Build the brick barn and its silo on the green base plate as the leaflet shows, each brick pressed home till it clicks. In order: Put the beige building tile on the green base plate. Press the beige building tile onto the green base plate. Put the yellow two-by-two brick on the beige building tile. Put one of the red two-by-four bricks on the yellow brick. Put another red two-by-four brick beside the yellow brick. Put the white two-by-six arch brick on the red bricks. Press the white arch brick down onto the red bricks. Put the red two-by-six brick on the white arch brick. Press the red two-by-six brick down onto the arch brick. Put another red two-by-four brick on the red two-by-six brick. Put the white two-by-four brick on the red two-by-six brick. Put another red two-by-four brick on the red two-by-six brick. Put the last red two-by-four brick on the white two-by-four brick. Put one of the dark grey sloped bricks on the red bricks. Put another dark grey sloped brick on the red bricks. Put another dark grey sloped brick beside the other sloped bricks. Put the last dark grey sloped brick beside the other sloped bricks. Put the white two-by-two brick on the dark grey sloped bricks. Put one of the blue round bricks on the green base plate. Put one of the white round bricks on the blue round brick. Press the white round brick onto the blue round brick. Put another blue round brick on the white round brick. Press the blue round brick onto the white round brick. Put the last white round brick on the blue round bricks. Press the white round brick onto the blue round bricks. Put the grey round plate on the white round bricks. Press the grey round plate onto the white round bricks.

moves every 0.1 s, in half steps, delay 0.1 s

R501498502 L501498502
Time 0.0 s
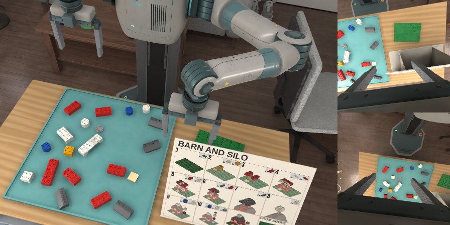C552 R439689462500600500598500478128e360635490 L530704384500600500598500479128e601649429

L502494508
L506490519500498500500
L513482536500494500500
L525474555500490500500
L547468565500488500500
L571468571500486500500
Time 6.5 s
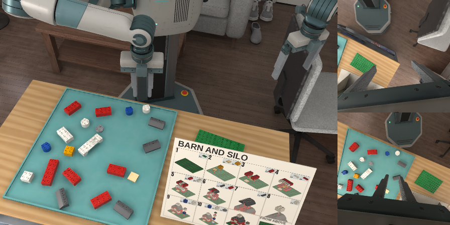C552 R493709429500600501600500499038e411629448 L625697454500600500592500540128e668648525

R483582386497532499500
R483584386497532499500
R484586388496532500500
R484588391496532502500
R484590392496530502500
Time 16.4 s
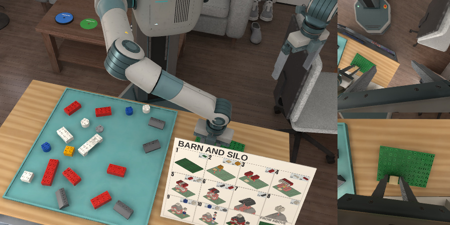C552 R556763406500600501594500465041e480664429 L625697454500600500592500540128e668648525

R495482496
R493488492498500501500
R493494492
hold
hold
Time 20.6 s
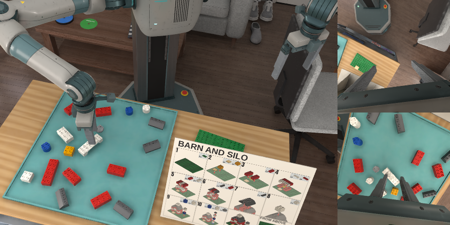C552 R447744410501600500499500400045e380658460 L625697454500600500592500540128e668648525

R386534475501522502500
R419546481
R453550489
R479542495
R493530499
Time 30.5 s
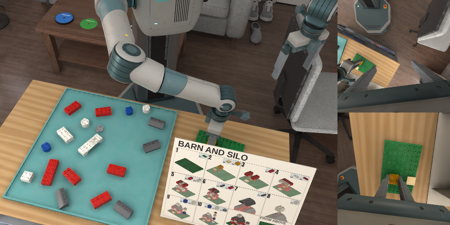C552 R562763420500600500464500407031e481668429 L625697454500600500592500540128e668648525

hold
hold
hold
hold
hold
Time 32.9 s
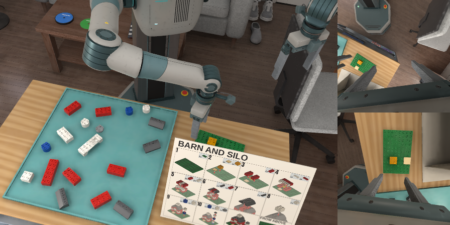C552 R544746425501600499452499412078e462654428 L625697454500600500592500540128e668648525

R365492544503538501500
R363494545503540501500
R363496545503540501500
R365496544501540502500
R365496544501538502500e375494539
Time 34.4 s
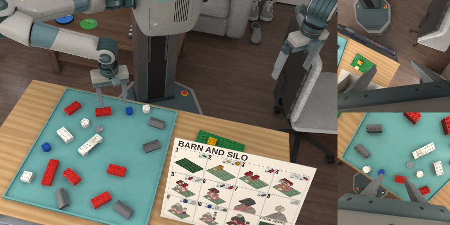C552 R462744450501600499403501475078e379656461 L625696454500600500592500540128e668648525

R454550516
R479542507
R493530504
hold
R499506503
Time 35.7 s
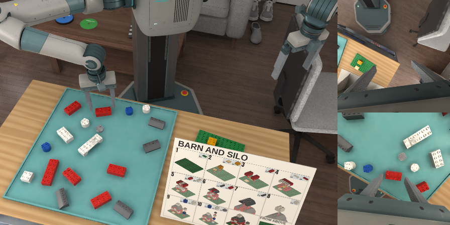C552 R451755453500600500402500479078e370667470 L625697454500600500592500540128e668648525

hold
hold
hold
R500510500
R500524500
R500532500
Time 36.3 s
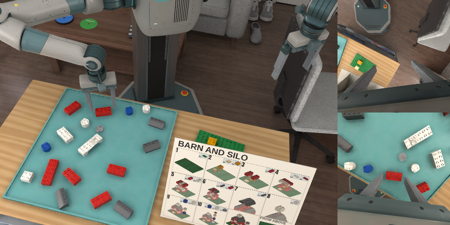C552 R452756453500600500402500479078e371667469 L625697454500600500592500540128e668648525

R501534502
R498526501
R499518503
R501510502
R501504502
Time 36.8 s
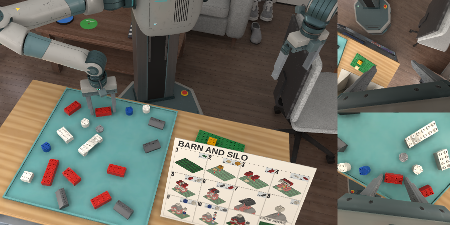C552 R452762453500600500402500479078e372669468 L625697454500600500592500540128e668648525

hold
R498498501500500500460
R499498503500500500460
R501498502500500500460
R501500502500500500490
R501498502500500500490
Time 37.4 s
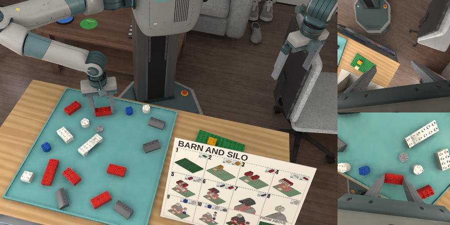C552 R452762453500600500402500479063e372669468 L625697454500600500592500540128e668648525

R499498503500500500490
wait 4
R500486500
R503472501
R518446495500498500500e516472487
R537430489500492500500e533454468
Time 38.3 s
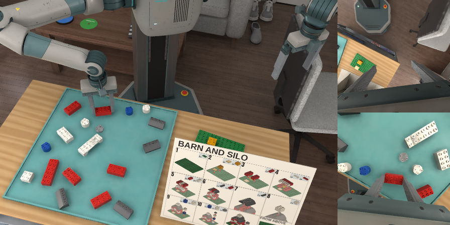C552 R452760453500600500402500479063e372669468 L625697454500600500592500540128e668648525

R567428477500484500500
R596438468500474500500
R616454462500466500500
R627468461500462500500
R630480459500460500500e633462405
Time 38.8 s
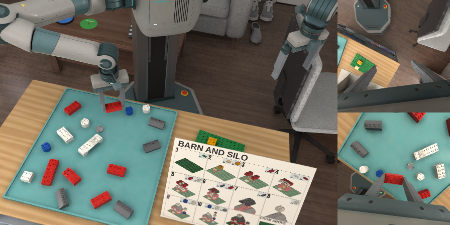C552 R466748447500600500406500467063e384659456 L625697454500600500592500540128e668649525

R632486458499460498500e636472415
R632488458499458498500e632478425
R632490458499458498500e631486435
R631490456499458498500e631492444
R631490456499458498500e629496452
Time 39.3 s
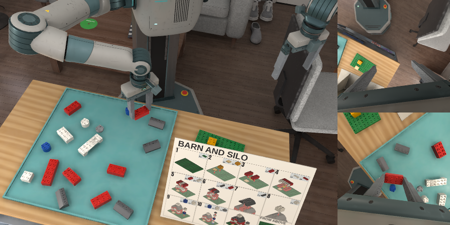C552 R493745439499600500420499440063e413652438 L625697454500600500592500540128e668648525

R631492456499458498500e628500460
R631492456499460498500
R631492456499460498500
R629494457499460498500
R628500455499460498500
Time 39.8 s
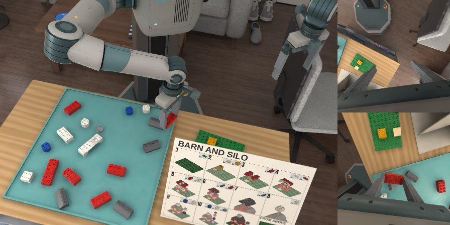C552 R521743429499600500441500419063e440652430 L625697454500600500592500540128e668648525

R626506456498462496500
R618520458498470496500
R603534464498480496500
R573546476497488499500
R541550484e550536500
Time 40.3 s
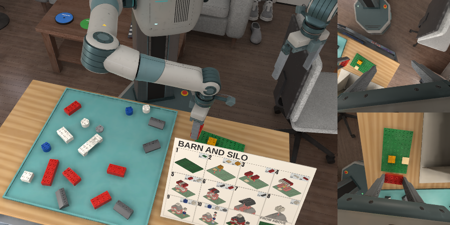C552 R547746421500600501462501407063e465658428 L625697454500600500592500540128e668648525

R516542491497498499500e525524500
R504530498
R498516501
hold
hold
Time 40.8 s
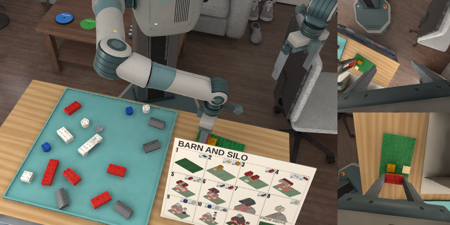C552 R553754419500600500465500406063e471663428 L625697454500600500592500540128e668648525

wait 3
R496498502
hold
R496498502
hold
hold
R496502500
R496508500
R496518502
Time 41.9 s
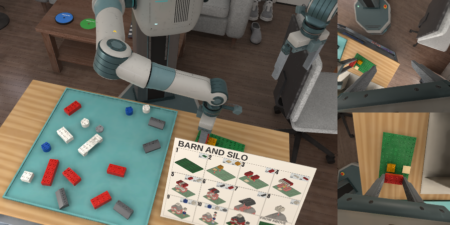C552 R553755419500600500465500406063e471663428 L625697454500600500592500540128e668648525

R498528501
R501530502
R500526500
R498518501
R498514501
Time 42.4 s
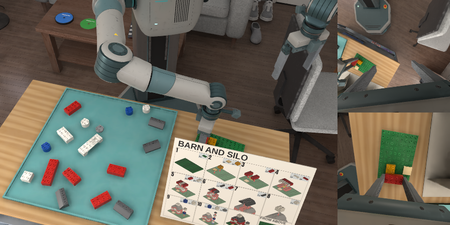C552 R553760418500600500465500406063e472666427 L625697454500600500592500540128e668648525

hold
hold
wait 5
R499498503
R499496503499502498500
hold
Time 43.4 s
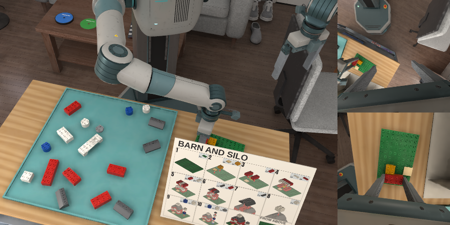C552 R553761418500600500465500406063e472667427 L625697454500600500592500540128e668648525

hold
R499500503500500500500
R498504501
hold
hold
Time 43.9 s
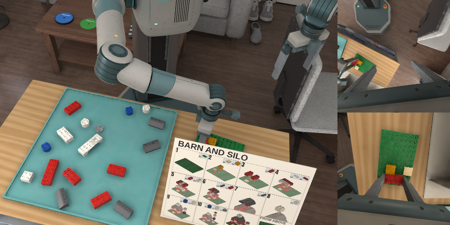C552 R553761419500600500464500407063e472667427 L625697454500600500592500540128e668648525

R498508501
R498516501
R498522501
R496528502
hold
R496520502
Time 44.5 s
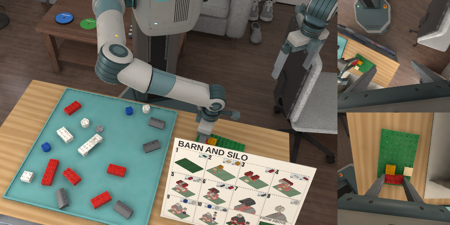C552 R553762419500600499464500407063e472668427 L625696455500600500592500540128e668648525

R496510502
R496498502
R496494502
hold
R497492504
hold
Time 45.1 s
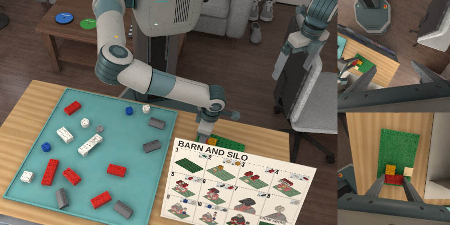C552 R553762418500600500464500407063e472668427 L625697454500600500592500540128e668648525

hold
hold
hold
R498500501
R498502501
hold
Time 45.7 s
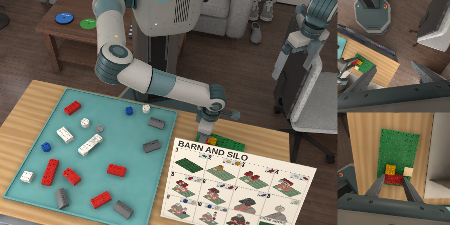C552 R553762419500600500464500407063e472668427 L625697454500600500592500540128e668648525

R498500501500500500510
hold
hold
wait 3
R498486501
R496470502
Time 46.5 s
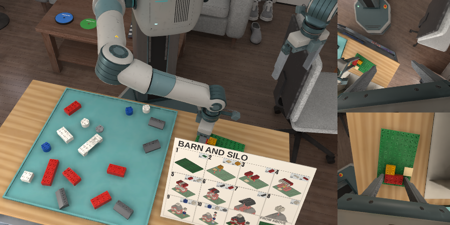C552 R553762419500600500464500407073e472668427 L625697454500600500592500540128e668648525

R487444505
R469424510500500500505
R437422518499502498500
R405434527500504500500
R382452535500508500500e387458505
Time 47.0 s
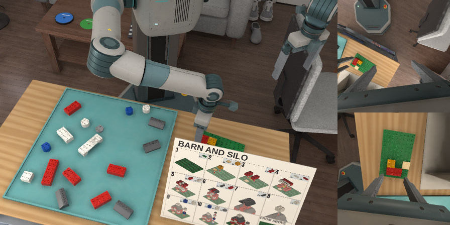C552 R547750420501600499464500407073e466661427 L625697454500600500592500540128e668648525

R372468538500510500500e382466510
R367480541503510501500e376474515
R365488542503512501500
R364492543503512501500
R364496543501512502500
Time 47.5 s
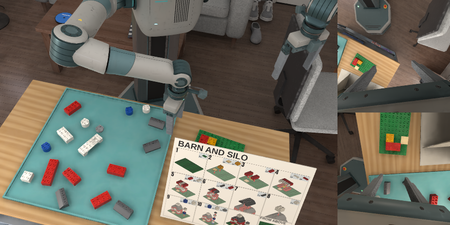C552 R521744428501600499457500410078e441654429 L625697454500600500592500540128e668648525

R363496541501512502500
R365496540501512502500e375500546
R365496542503512501500e372502554
R365496542501510502500
R365496542501510502500
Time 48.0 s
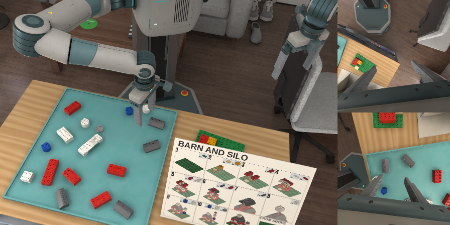C552 R493744435501600499450500414078e413653438 L625697454500600500592500540128e668648525

R365496542501512502500
R365496542501512502500
R365496542501512502500e376526602
R366496543501512502500
R366496543501510502500
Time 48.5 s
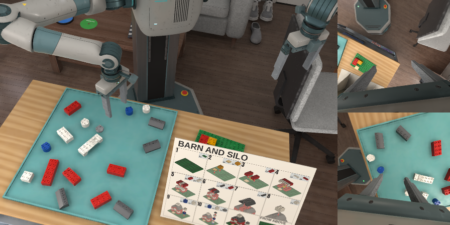C552 R465743443501600499443500418078e385658456 L625697454500600500592500540128e668648525

R368496542501510502500
R367498541501510502500
R367504541501510502500
R369512540501510502500
R379526537
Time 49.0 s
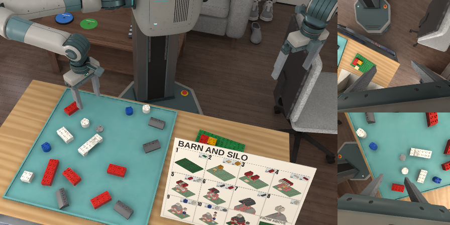C552 R437743451501600499437500422078e361669484 L625697454500600500592500540128e668648525

R395540532501506502500
R424548523
R455550513
R481542506
R493528504
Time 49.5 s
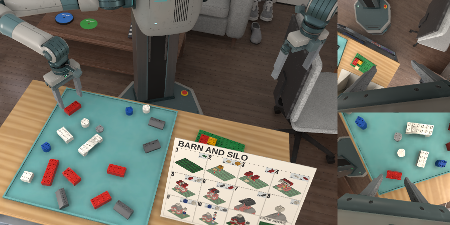C552 R420752456501600500434500425078e352681508 L625696454500600500592500540128e668648525

R497516504
hold
hold
R501498502
hold
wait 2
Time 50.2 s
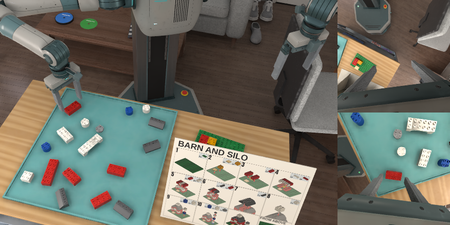C552 R419755456500600500434500425078e352681509 L625697454500600500592500540128e668648525

hold
R503498501
hold
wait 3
R503510501
R504524500
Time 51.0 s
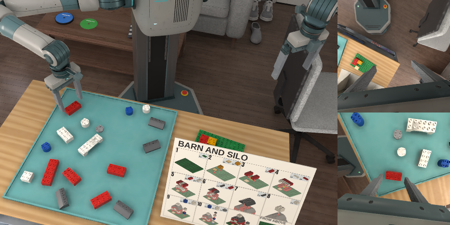C552 R419755456500600500434500425078e352681508 L625697454500600500592500540128e668648525

R503534501
R503534501
R501526502
R501518502
hold
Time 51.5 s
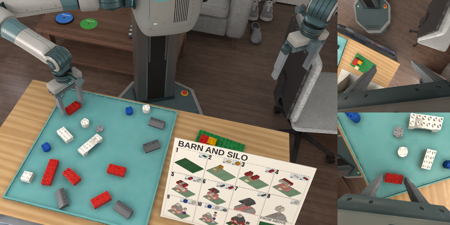C552 R420761456500600500434500425078e353680507 L625697454500600500592500540128e668648525

hold
hold
R501500502500500500460
R501498502501500502460
R500498500501500502460
